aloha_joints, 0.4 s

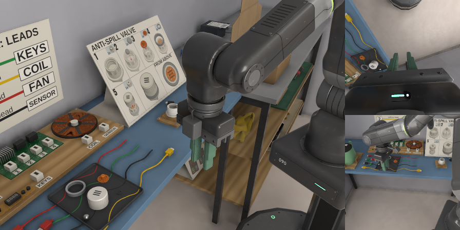R joints -3 29 86 0 66 -3, 534 -36 203, 0 0 -100, -10 99 0, 24. Torso joints 442. Camera 894 355 644, -49 -68 -54, -82 58 1
[-0.059, 0.507, 1.494, 0.004, 1.145, -0.045, 0.21, 0.442]

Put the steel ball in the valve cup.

[0.052, 0.712, 1.255, -0.002, 1.172, -0.212, 0.21, 0.442]
